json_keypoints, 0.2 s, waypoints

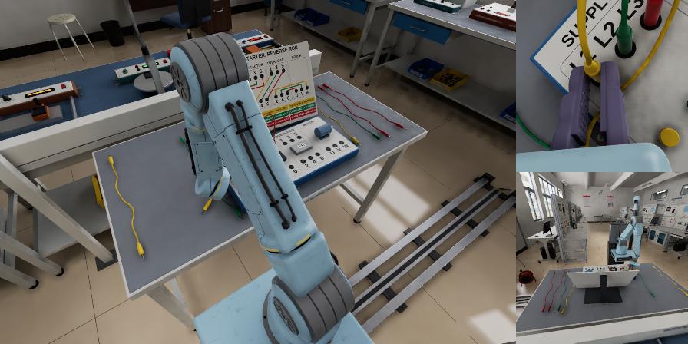R 534 -68 868, 63 -54 -56, -65 -76 0, 10. Base. Head -32 49. Camera 6 144 1481, 56 -34 -76, -52 -85 0
{"arm": {"points": [457.9, -3.6, 934.6, 543.6, -56.4, 867.5, 523.9, -79.7, 867.6]}, "base": [0.0, 0.0, 0.000], "head": [-0.553, 0.859]}

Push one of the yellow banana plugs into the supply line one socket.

{"arm": {"points": [458.5, -4.0, 932.5, 547.0, -52.6, 864.5, 520.8, -83.6, 864.7]}, "base": [0.0, -0.1, 0.000]}
